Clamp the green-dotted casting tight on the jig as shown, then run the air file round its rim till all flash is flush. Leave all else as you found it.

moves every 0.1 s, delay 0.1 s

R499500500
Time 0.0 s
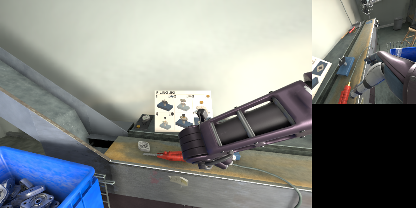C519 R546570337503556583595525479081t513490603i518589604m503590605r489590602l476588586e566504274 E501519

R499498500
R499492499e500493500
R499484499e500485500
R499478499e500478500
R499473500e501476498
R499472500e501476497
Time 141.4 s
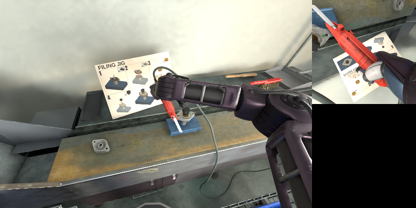C545 R510589362539528588428569510000t531547586i522545598m505526577r493524579l484531577e567552293 E522545

hold
hold
hold
hold
hold
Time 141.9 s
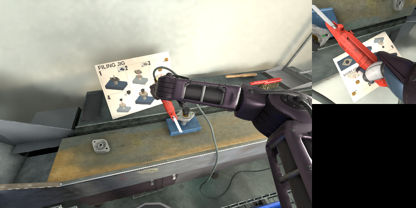C545 R510589362539528588428569510000t531547586i522545598m505526577r493524579l484531577e567552293 E522545

hold
hold
hold
R500497500501507498500
R501495502503514496500
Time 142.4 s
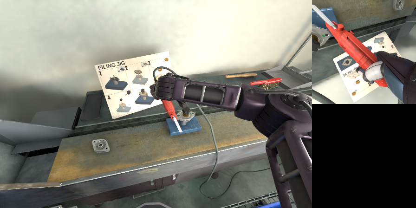C545 R510589362539528588428569510000t531547586i522545598m505526577r493524579l484531577e566552293 E522545

R501494503504518495500e476491507
R501494503505518495500e473489507
R502493501508517495500
R502492500511515494500e478493504
R501491500512513494500e472479503
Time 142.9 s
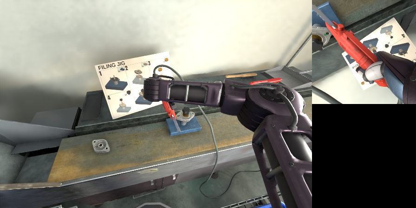C545 R513586363564515575440571537000t531547586i522545598m505526577r493524579l484531577e555549296 E522545

R502491501511511494500e469470501
R503493502507508496500e479480500
R504496503
R503499503
R502499503499499500500
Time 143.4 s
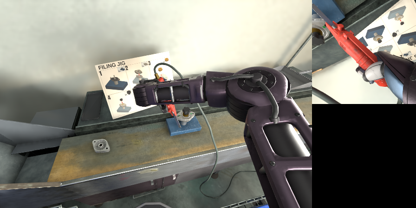C545 R515583365575501566451568555000t531547586i522545598m505526577r493524579l484531577e547542296 E522545

R501498500501499499500e504503500
R500497499502498498500
R500496498503497498500
R500496499503497497500
R501496499504497497500
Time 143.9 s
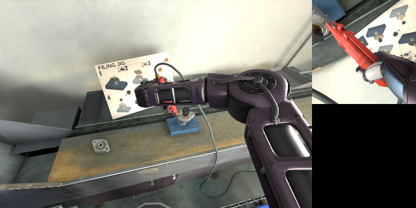C545 R515583365572496569451567556000t531547586i522545598m505526577r493524579l484532577e549542296 E522545

R501496500504497496500
R502496501505496496500
R502496501505496496500
Rt504517485
R503496502504498497500
